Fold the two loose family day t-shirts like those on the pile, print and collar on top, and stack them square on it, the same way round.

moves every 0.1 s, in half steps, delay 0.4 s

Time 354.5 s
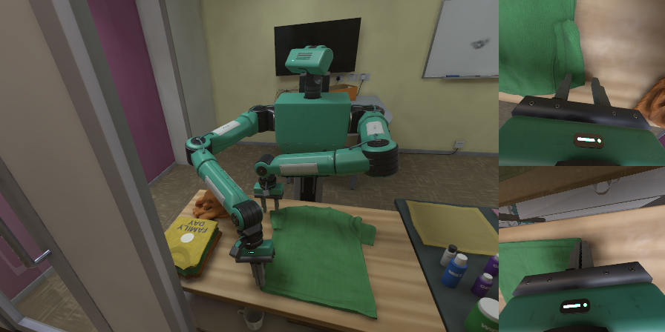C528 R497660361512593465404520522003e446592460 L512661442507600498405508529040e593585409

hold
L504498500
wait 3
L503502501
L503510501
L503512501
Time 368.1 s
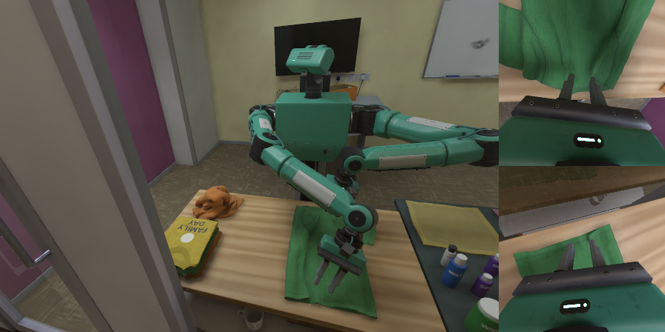C528 R541649349458586471413471540030e509584438 L571647425480598506406480527030e673583414

R567494486491490480503 L578494474498500490503e559494541
R568494485491490480500 L584496471496500491500e560494547
R564494485491490482500 L580496473496500491500
R540496492494494487500 L550496485
L515498495
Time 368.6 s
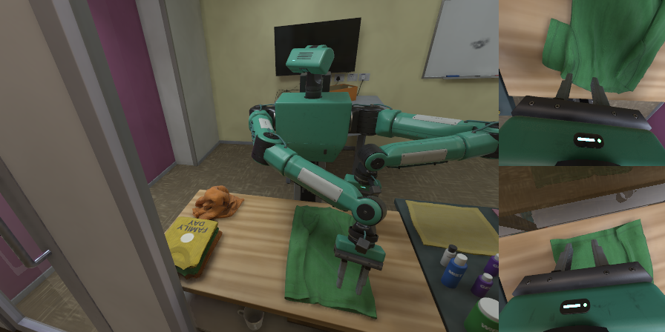C528 R558648345477589461406490533040e512585438 L590644419489599504405488528040e689581423

hold
L496498502
hold
hold
hold
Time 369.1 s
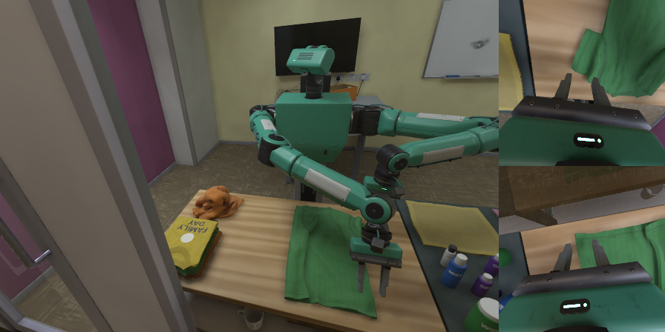C528 R567648343487589456404500529040e515587438 L601644414493600502404492528040e697581430

R499498503 L499498503
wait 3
R501514502501500502500 L502518504
R503530501 L504540503499500498500
R504536500501500502500 L505550502
R503534501501502502500 L504550503499502498500
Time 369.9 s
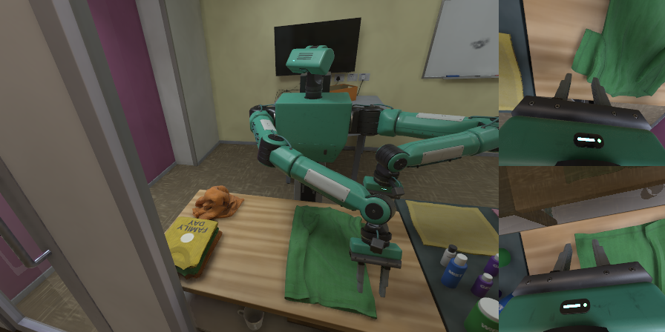C528 R567648343487589456404500529040e515587438 L602644415493600502404492528040e697581430

R503534501500502504500 L504548503
R503532501 L504544503499500498500
R501520502 L504528503
hold
hold
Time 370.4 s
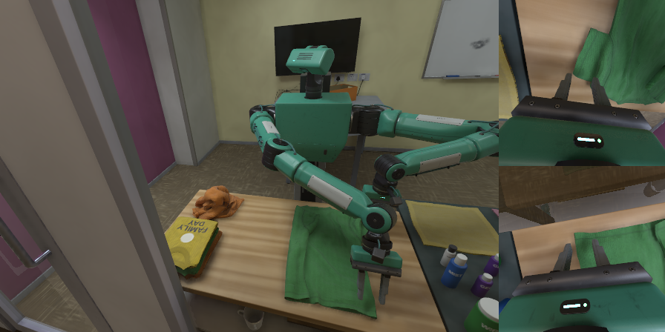C528 R568656342485589458405498530040e521593439 L603656415494600502404494529040e697587429

hold
hold
hold
L498498501
hold
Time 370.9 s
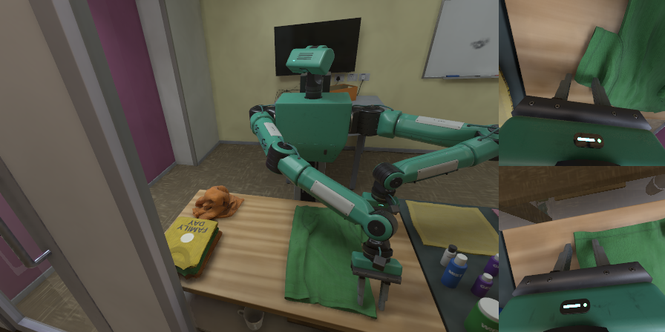C528 R569660341484589457405497530040e523595439 L604661415495600502404494529040e696588429

L496498502
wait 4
R499502503 L499504503
R499508503 L499510503
R498508501 L499510503
R496504502 L499506503
R497504504
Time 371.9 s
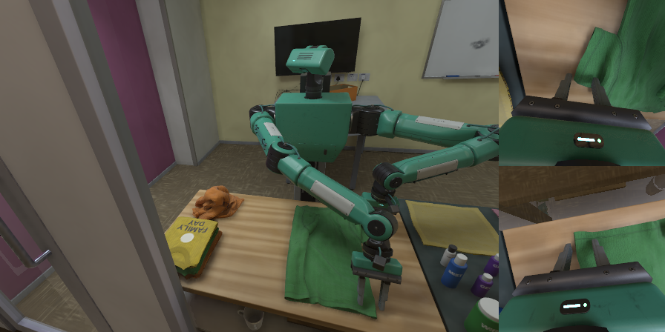C528 R569660341484589457405497530040e523595439 L603661415495600502404494529040e696588429

L498502501
L498504501
hold
L499502503
L499502503
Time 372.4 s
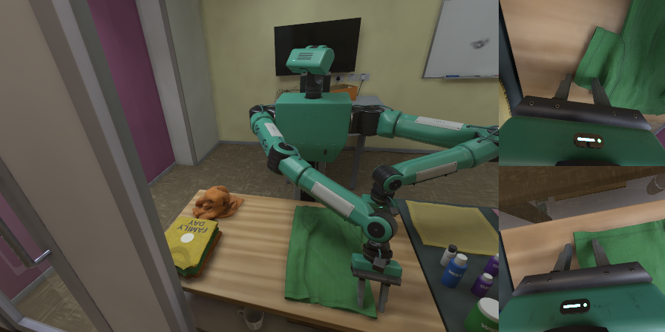C528 R569662341484589457405497530041e524596439 L603663415495600502404494529040e696589429

L499504503
R496504502502500499493 L499502503500500500493
R495504503 L496502502
R494504505499500498493 L493502503500500500491
R491502504 L491502504
R491504504500500500493 L491502504500500500493
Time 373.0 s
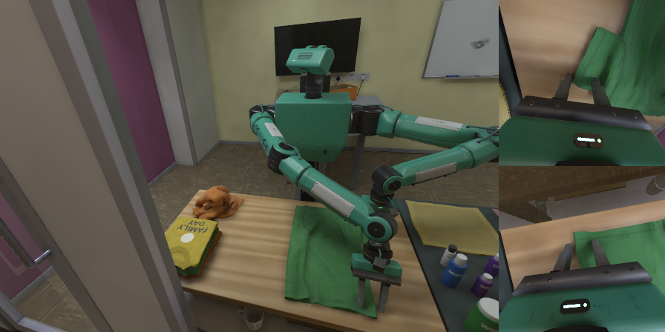C528 R568662341483589458405496530034e525596440 L603664415495600501404495529035e696589429

R491504504 L493502503
R492504506502500499494 L493502503500500500494
R489504505 L493502503
R489504505500500500493 L493502503500500500494
R489504505500502500494 L491502504500500500494
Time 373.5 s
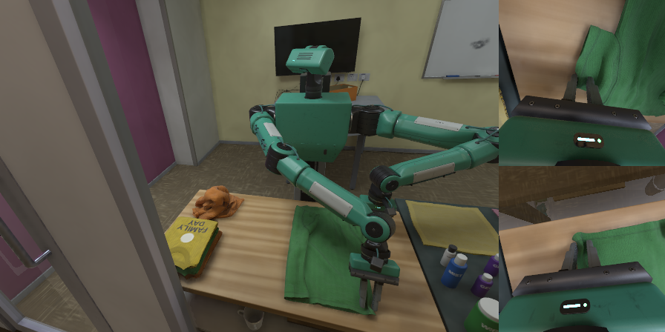C528 R567661341483589457405496529019e522595439 L602664415495600502404495529019e694590427

R491504504500500500495 L491502504
R489504505 L493502503
R489504505502500499500 L493502503
R491504504
L497502504
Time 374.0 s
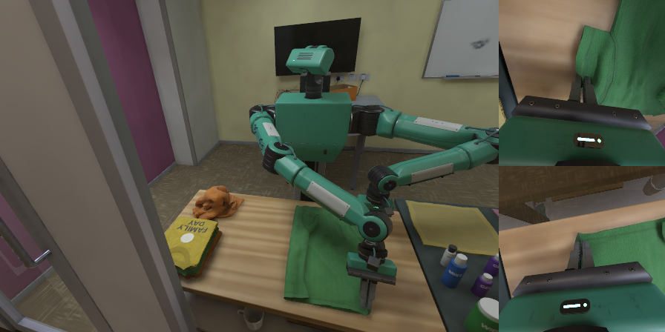C528 R565661342483589457405497530003e519595439 L600664416495600502404494529005e693590426

hold
hold
hold
hold
hold
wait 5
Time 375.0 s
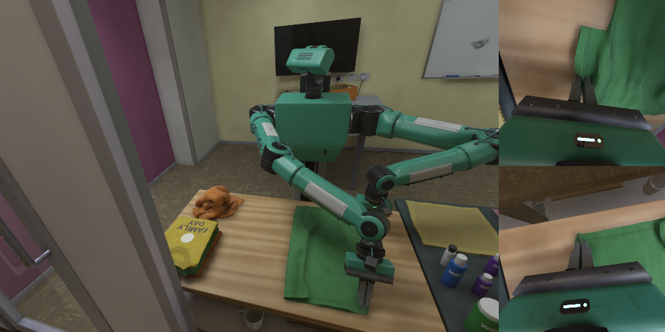C528 R565661342484589458405497530003e518594439 L599664416495600501404494529005e692590426

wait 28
L499498503
R495500503499500498500 L501480502499500498500
R495494503500500496500 L501458502499498498495
R493490503500498496500 L501448502501498497500
R494486505500498496500 L499448503500500496500
R491482504501496493500 L487446506498500496500
R489482505499494489500 L476446509498500496500
R486484507498494487500 L462454513500500496500e458470471
R481484507498494486500 L455462517499500494500e451470466
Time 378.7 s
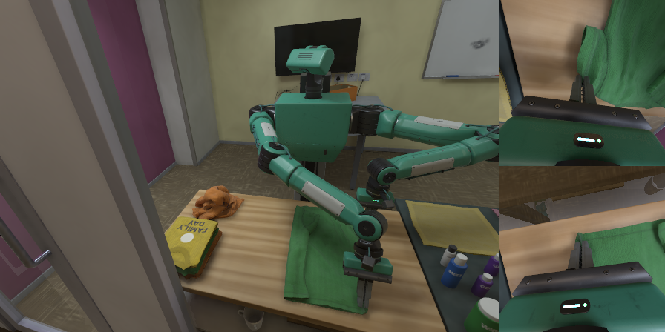C528 R564660342487590458404500529003e514593438 L599654416497600501404497528003e692586426

R479486508498494486500 L453474518497500495500
R479488508498494487500 L455484517497500495500
R480488509498494487500 L452490516497500495500
R477490508498496487500 L450492517499500494500
R476494509498496487500 L450494517499500494500
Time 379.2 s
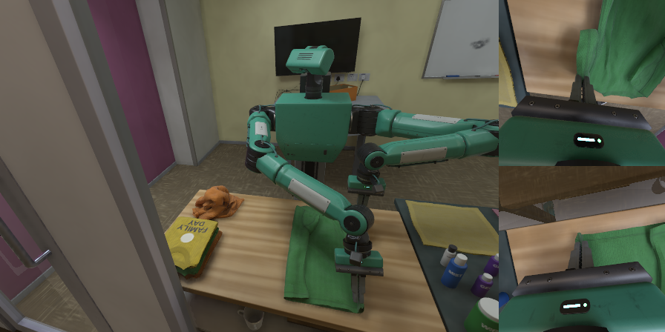C528 R560656343500590456403511523003e501591438 L589643419501600500404501528003e681579418

R476496509498494487500 L453498518497500495500
R479496508497494488500 L457502516498500496500
R481498507497494488500 L459504515498500496500
R481502507498494487500 L459510515498500496500
R481502507498496487500 L459516515498500496500
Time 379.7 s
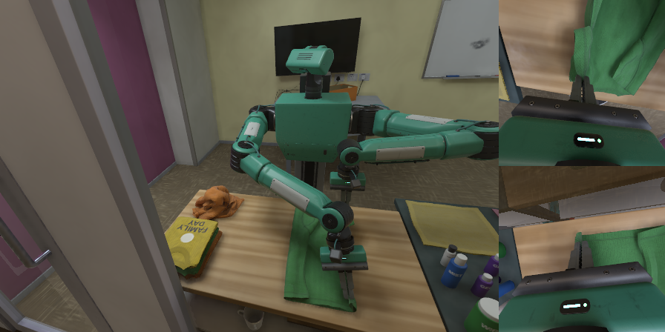C528 R554654345512589455404522518003e488592440 L577641423507600498404507528003e664577410

R481502507497496488500 L459520515498500496500e439500487
R484502508497494488500 L460520514497500495500e443502487
R484504508497494488500 L462522513e447510490
R486504507497496488500 L462522513500500496500
R486504507498496487500 L462522513500500496500
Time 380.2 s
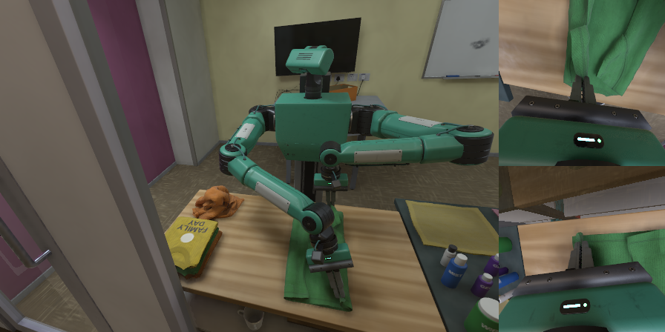C528 R548655346525585454407534512003e477595443 L564646427511599497405511528003e649577406

R487506506499496489500 L462522513498500496500
R487508506498496490500 L465522514
R489508505498496490500 L467522514499500498500
R489510505498496490500 L467524514498500496500
R491508504498496490500 L468524511
